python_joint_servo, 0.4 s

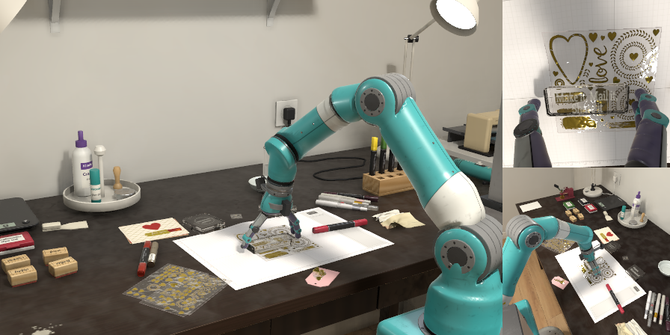R joints 73 33 96 -18 47 98, 178 -445 20, 0 -21 -98, -100 0 0, 106, tips 0 -69 119, 10 69 119, -10 68 120. Torso joints 395. Camera 894 646 581, -50 -82 -29, -86 51 1
arm.servo_j([1.281, 0.570, 1.671, -0.308, 0.814, 1.711])
arm.gripper.move(0.106)
arm.move_thumb(0.000, -0.069, 0.119)
arm.move_index(0.010, 0.069, 0.119)
arm.move_middle(-0.010, 0.068, 0.120)
torso.move(0.395)

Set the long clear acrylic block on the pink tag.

arm.servo_j([1.281, 0.577, 1.681, -0.304, 0.793, 1.720])
arm.move_thumb(0.000, -0.066, 0.120)
arm.move_index(0.010, 0.066, 0.121)
arm.move_middle(-0.010, 0.065, 0.121)
